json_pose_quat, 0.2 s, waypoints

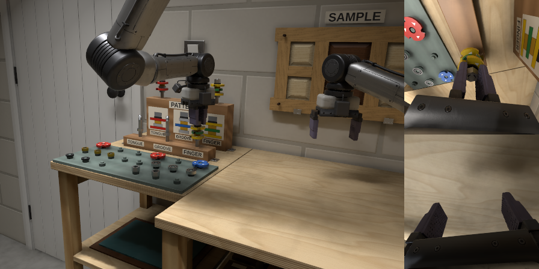R 250 -99 129, 0 0 -100, 0 -100 0, 94. L 388 279 122, 0 0 -100, 63 -78 0, 18. Base. Camera -631 189 325, 97 7 -24, 8 -100 3
{"right": {"position": [0.250, -0.099, 0.129], "rotation": [0.000, -1.000, 0.000, 0.000], "gripper": 0.094}, "left": {"position": [0.388, 0.279, 0.122], "rotation": [0.001, 0.942, 0.334, 0.000], "gripper": 0.018}, "base": [0.000, 0.000, 0.000]}

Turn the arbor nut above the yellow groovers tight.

{"left": {"position": [0.388, 0.280, 0.122], "rotation": [0.001, 0.995, 0.099, -0.001], "gripper": 0.008}}
